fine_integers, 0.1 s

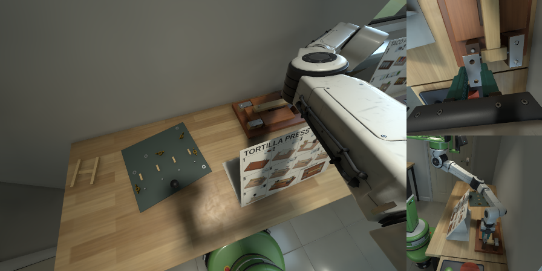R 777 -428 149, 0 1 -100, 100 0 0, 27. Base. Head -17 63. Camera 503 176 619, 43 -13 -89, -29 -96 0
77745,-42754,14873,-22179,-22142,-37,2679,0,0,0,-2994,10996

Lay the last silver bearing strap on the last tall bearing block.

78060,-43477,13932,-22223,-22209,-61,1709,4,4,-2,-2976,10996
